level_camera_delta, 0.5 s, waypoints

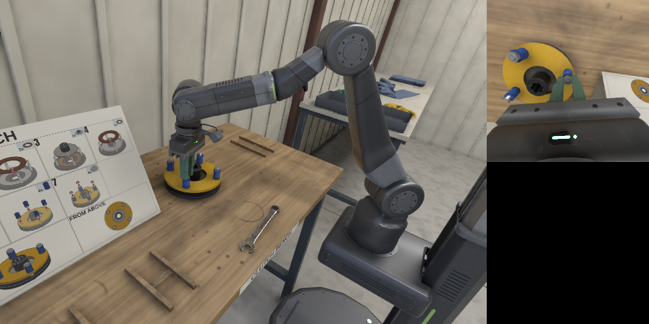R -103 448 690, 0 100 0, -38 0 -93, 16. Base. Camera 536, 7 49 87, 99 -13 0

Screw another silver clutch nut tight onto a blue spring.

R500500500500632500484 B500500500
